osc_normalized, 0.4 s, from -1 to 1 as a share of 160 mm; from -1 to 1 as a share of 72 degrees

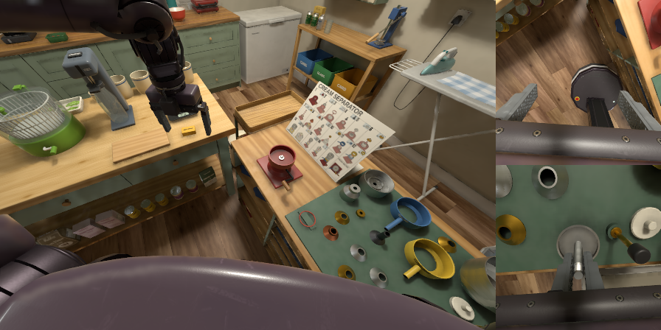R 57 -572 93, 0 0 -100, 57 -82 0, 13. L 461 221 374, 0 0 -100, 0 -100 0, 110. Base. Camera 125 7 693, 58 7 -81, 12 -99 0

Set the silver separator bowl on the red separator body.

[0.051, 0.043, 0.106, 0.000, 0.000, 0.000, 0.86, 0.001, -0.003, 0.000, 0.000, 0.000, 0.000, -1.00, 0.000, 0.000, 0.000]
